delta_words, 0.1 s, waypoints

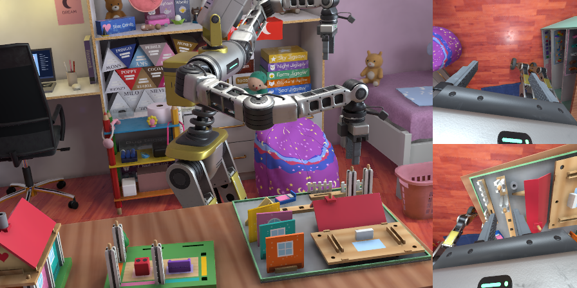R 373 642 1465, 0 100 0, 16 0 -99, 37. L 422 457 2093, 0 100 0, -37 0 -93, 110. Base. Camera 1608, -2 36 93, 100 6 0

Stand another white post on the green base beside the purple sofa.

R left 1 down 34 away 1 L right 0 B500500500
